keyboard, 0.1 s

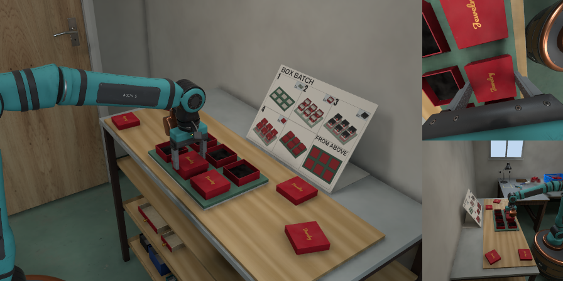R -69 714 1101, 0 100 0, -83 0 -56, 87. Camera 780, 0 50 86, 100 0 0

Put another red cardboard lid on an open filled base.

> x1
